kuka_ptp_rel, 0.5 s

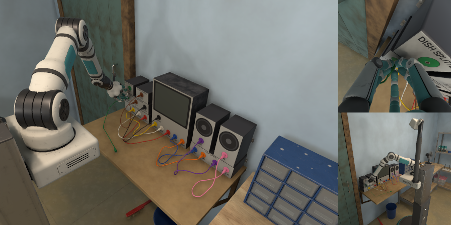R joints -45 60 86 89 -29 54, 651 420 132, 70 1 -72, -21 -95 -22, 16, tips 0 -15 147, 14 -5 147, 9 13 147, -10 14 147, -15 -6 147. Torso joints 894. Base. Camera -96 -623 853, 63 55 -55, 69 -72 7

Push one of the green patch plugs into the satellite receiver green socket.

PTP_REL {A1 0.32, A2 0.35, A3 -0.80, A4 0.58, A5 0.20, A6 -0.95}
GRIP(14.6)
SET_ring({ring_x 1.1, ring_y -1.0, ring_z -0.1})
SET_little({little_x 0.8, little_y 1.1, little_z -0.9})
